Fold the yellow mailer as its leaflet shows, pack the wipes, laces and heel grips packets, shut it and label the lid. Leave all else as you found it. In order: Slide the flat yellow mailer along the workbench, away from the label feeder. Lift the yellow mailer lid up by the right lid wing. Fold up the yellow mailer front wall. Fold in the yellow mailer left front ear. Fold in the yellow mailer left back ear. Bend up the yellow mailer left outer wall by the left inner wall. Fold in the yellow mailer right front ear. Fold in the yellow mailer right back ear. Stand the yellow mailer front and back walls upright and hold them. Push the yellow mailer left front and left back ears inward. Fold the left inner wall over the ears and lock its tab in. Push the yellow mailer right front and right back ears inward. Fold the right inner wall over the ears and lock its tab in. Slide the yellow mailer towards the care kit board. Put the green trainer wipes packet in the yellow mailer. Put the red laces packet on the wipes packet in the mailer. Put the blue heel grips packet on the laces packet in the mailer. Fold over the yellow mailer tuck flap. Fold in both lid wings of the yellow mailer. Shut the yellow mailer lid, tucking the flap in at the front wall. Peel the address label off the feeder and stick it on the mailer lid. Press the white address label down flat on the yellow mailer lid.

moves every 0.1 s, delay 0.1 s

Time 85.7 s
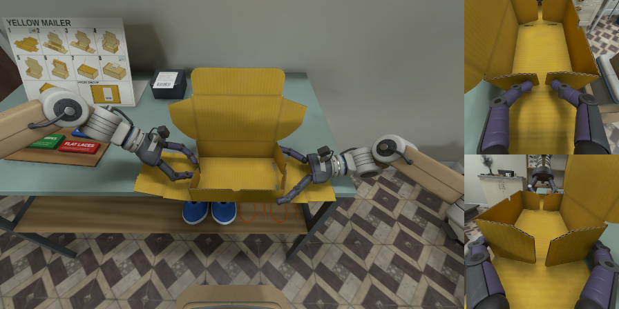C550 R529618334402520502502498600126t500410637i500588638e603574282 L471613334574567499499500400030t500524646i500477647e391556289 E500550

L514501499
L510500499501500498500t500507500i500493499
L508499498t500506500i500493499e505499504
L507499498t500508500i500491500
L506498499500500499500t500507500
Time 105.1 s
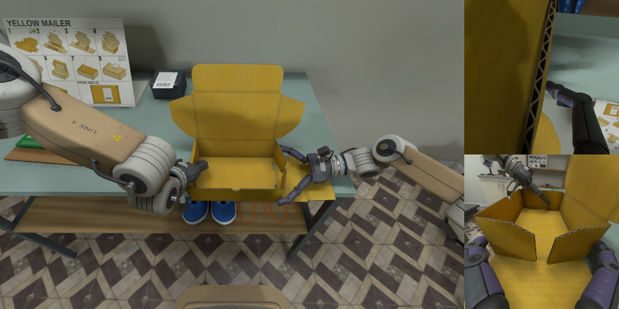C550 R529618334402520502502498600126t500408634i500591635e603574282 L473617340514563576402520501003t500512644i500493645e426533303 E500550

hold
L499498498
hold
hold
L499498498
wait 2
L500500498500500504500t500478489i500535476
L501501498500500508500t500483492i500529482
L501502499501500510500t500486494i500525486
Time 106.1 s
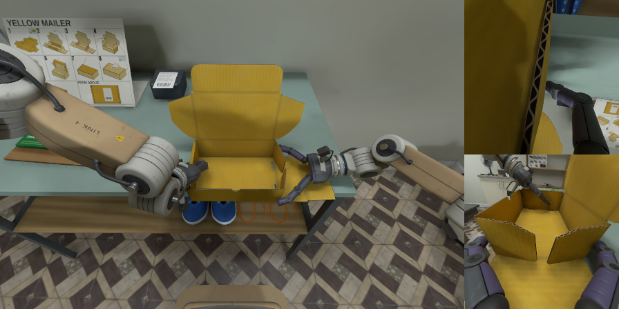C550 R529618334402520502502498600126t500408634i500591635e603574282 L473617340512564576401516502003t500512644i500493645e427533303 E500550

L501502499501500510500t500488495i500522488
L500504498500499507500t500489496i500519490
L500506498500499504500t500490496i500517491
L499509498t500491496i500516492
L499511498499500502500i500514493
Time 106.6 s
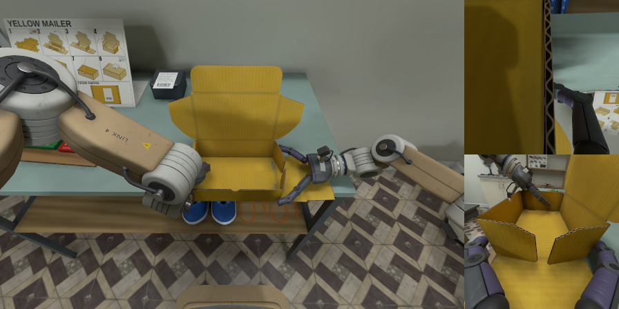C550 R529618334402520502502498600126t500408634i500591635e603574283 L473618341504563577400504502003t500514644i500493644e436536304 E500550

Ri500500501 L499511498499500503500t500491497
L499511498i500513494
L499511498500500501500t500492497
Li500512495
hold
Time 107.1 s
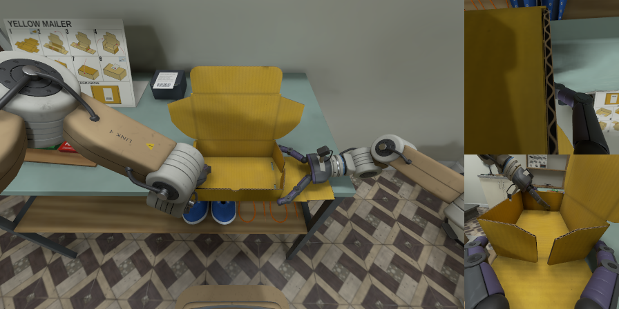C550 R529618334402520502502498600126t500408634i500592635e603574283 L473620341502565576400501502004t500514645i500493644e436537304 E500550

hold
R507497499t500501501i500499500 Lt500488495i500516492
R516496499i500497501 Lt500479489i500529482
R519496499t500503502i500493504 Lt500471483i500538471
R517496499500500499500t500504503i500497502 Lt500472484i500537473
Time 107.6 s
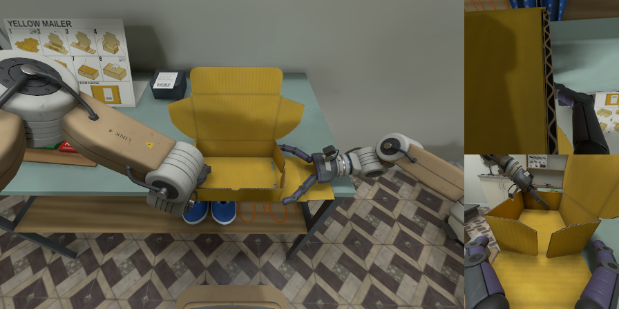C550 R533617334402520502502498600126t500409635i500589636e604573283 L473620341502566575400501502003t500514645i500494644e436536304 E500550

R512496499500500497500t500507504i500490505 L498508499t500474486i500534476
R507496499500499495500t500504503i500499502 L498507499t500477488i500531480
R503497499499499494500t500506503i500490505 L498506499t500483492i500523487
R502496499499500493500t500501502i500501501 L498505499t500489496i500515493
R503496499500500493500t500504502i500493503 Lt500496499i500506498
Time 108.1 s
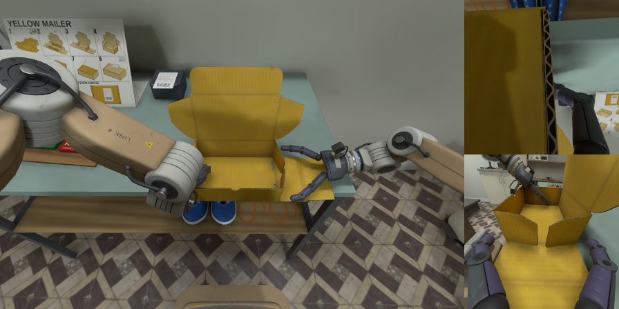C550 R539617334404528502501499600126t500416640i500581642e607570283 L473620340502566575400501502003t500514644i500494644e436536304 E500550

R503496499500500494500t500512505i500482506 L498504499t500501500i500499500
R502496499499500494500t500503502i500496502 Lt500503500i500498500
R503497499499499493500t500513506i500483506 L498503499t500499499i500501499
R503496499500499493500t500497500i500509498 L498502499t500501499i500500499
R503496499500500494500t500499500i500505499 L499501500t500505500i500493500
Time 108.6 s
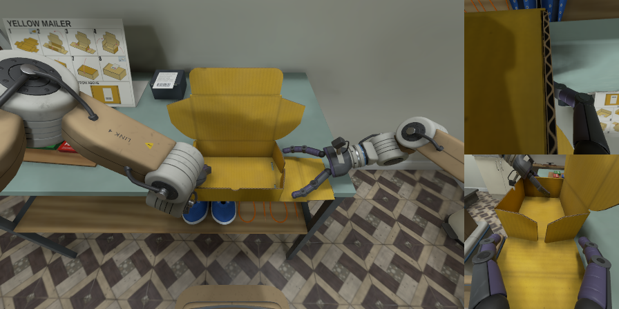C550 R541616335408539501500499600126t500426645i500569647e610567282 L473620340502566575400501502008t500516645i500491645e436536303 E500550

R502497499499500494500 L499501499t500510501i500486501
R502497499499500494500t500502501i500500501 L499498499t500508501i500486501e507500498
R501497499 L499487497t500504501i500490501e512485499
Rt500505502i500496501 L499475494501500500500i500495501e516469498
Rt500507502i500495502 L499469493496499501500e510458495
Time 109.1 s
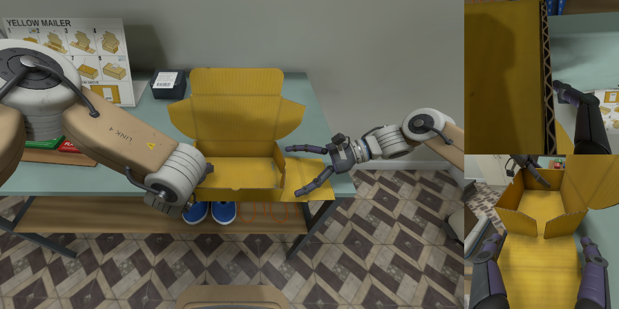C550 R543615335412547500501500600126t500425645i500575646e612565281 L473616339502565576400501502030t500525646i500478646e439533303 E500550

R499498497t500512503i500486504 L499469494490499501500t500501500e493455494
Rt500503501i500495502 L500472495484499500500i500499500
R498498498500500499500t500510503i500481504 L500474496478499500500i500499500
R499498499t500498498i500502497 L502476497476499500500
Rt500500498 L505478498476500500500i500499500
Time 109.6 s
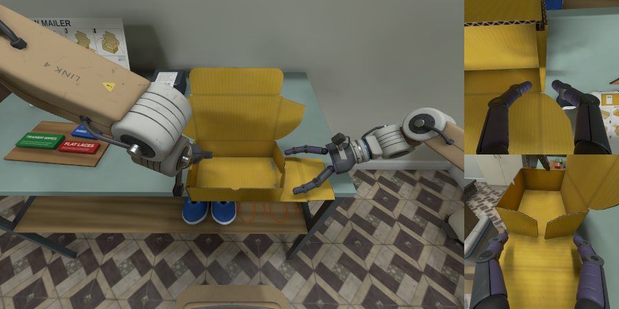C550 R542615334412547500500500600108t500436649i500560650e612565281 L473602337500582557400500500033t500525646i500476646e433513300 E500550

Rt500498497i500507496 L516485500479501500500
Rt500503499i500500498 L526493503483500499500t500501500i500499500
Rt500504500i500497500 L531498504485500499500
Rt500506500i500495500 L531500505487500500500
Ri500495500 L526507504490500500500
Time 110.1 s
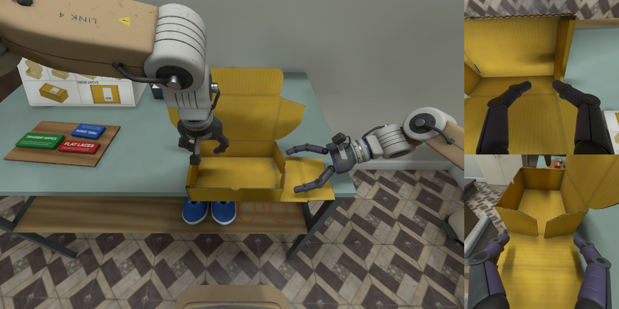C550 R543615334412547500501500600109t500438646i500563647e612565281 L484598337500596527400500500035t500526646i500475647e437510299 E500550

Rt500502500 L519514502493500499500
Rt500501500i500496500 L509522501496500499500
Rt500501500i500495500 L502528500
R499498498t500502500i500495500 L499531499e505520503
Rt500503500i500495500 L499531498e505518502
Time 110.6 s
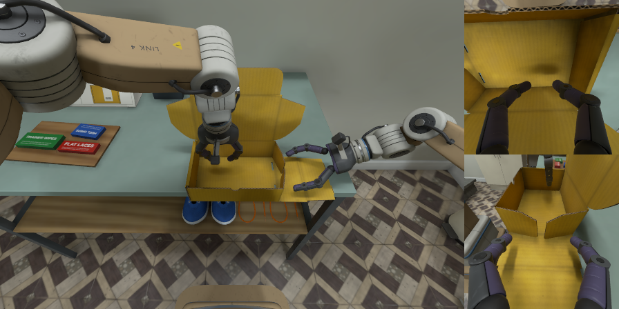C550 R543615334412547500500500600098t500442646i500556647e612565281 L491609339500599517400500500035t500526646i500475647e449519299 E500550

Rt500503500i500495500 L499527499
Rt500503500 L499523499
Rt500503500 L498516498
Rt500503500 L498511498
Rt500504500
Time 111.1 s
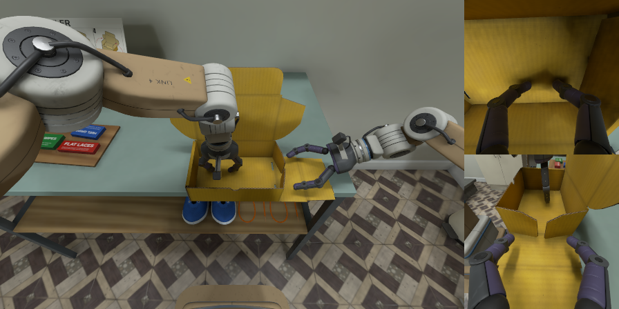C550 R543615334412547500501500600088t500446646i500551647e612565281 L492621339500598518400500500035t500526645i500475646e450527300 E500550

Rt500505500i500491500
Rt500511500i500480499 Lt500497500i500506499
Rt500502500i500496500 Lt500492498i500512497
R497498499t500498500i500507500 Lt500488497i500519495
R489498499
